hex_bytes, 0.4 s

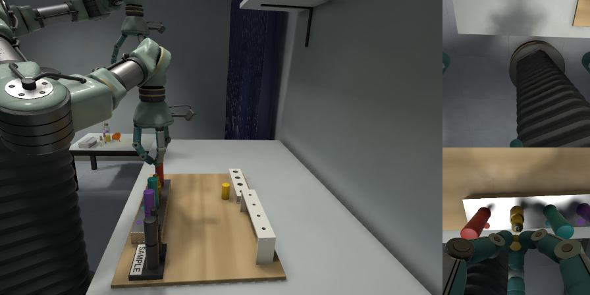R -156 257 627, 0 100 0, -45 0 -89, 7, tips 0 -12 146, 9 6 146, -10 6 146. L -301 39 1012, 0 100 0, 61 0 -79, 142, tips 0 82 147, 71 -41 147, -71 -41 147. Base. Camera 400, 1 33 94, 100 -4 0

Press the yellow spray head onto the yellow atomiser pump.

8038058497FB7E07FEFFF80080080080F7FC7FA800800800800800800800800800000800800800800800800800800800800800800
